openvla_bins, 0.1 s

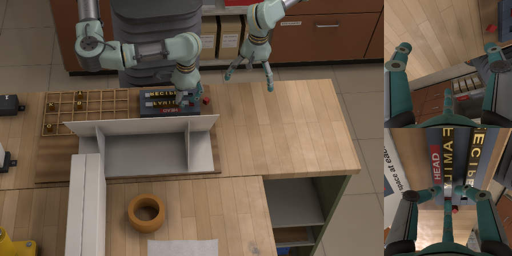R -23 -95 1739, -2 62 78, 42 -70 57, 30, tips 0 -23 146, 20 11 146, -19 11 145. L 196 -177 1705, -3 62 79, -98 14 -14, 142, tips 0 82 147, 71 -41 147, -71 -41 147. Base. Camera 2214, 2 -62 -78

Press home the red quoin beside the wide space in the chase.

128 129 130 128 129 128 55 128 128 128 128 128 128 128 128 128 128 128 128 128 128 128 255 128 128 128 128 128 128 128 128 128 128 128 128
